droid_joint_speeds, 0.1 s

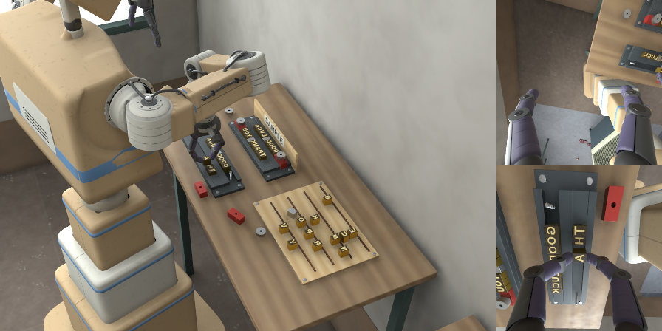R joints 87 -3 -112 95 -68 -5 22, 306 -53 43, -1 0 -100, -97 26 1, 17, tips 0 -17 146, 0 17 146. L joints 136 40 -123 118 -74 29 -109, 347 300 275, 0 0 -100, 0 -100 0, 126, tips 0 75 146, 0 -74 147. Torso joints 547. Base. Camera -433 -1168 1239, 46 57 -68, 78 -63 0

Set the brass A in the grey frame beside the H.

[0.00, 0.02, -0.01, 0.00, 0.01, -0.01, -0.02, 0.99, 0.000, 0.000, 0.000, 0.000, 0.000, 0.000, 0.00, 0.00, 0.00, 0.00, 0.00, 0.00, 0.00, 0.00, 0.000, 0.000, 0.000, 0.000, 0.000, 0.000, 0.000, 0.000, 0.000, 0.00]
